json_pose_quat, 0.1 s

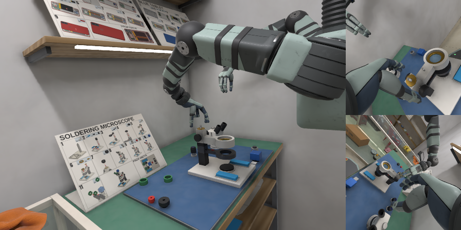R 472 -238 343, -1 0 -100, 9 100 0, 42, tips 13 12 104, 20 67 105, 6 67 105, -8 34 55. L 508 -15 226, -16 3 -99, 25 97 -1, 77, tips 13 7 104, 20 -83 106, 5 -83 105, -8 -34 55. Base. Camera 41 677 420, 65 -74 -18, -76 -65 -11
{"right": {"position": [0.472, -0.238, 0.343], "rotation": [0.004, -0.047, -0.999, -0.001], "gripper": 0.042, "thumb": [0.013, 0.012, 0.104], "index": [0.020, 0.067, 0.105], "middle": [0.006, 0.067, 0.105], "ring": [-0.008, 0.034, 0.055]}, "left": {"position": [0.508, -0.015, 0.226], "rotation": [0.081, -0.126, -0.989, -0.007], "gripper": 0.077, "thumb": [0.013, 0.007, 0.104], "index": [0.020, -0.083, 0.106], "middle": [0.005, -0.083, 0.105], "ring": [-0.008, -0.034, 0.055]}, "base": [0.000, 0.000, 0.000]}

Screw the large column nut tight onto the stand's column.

{"right": {"position": [0.471, -0.238, 0.344]}, "left": {"position": [0.503, 0.017, 0.243], "rotation": [0.073, -0.113, -0.991, -0.007], "gripper": 0.059, "thumb": [0.013, -0.003, 0.105], "index": [0.020, -0.073, 0.105], "middle": [0.005, -0.074, 0.105]}}
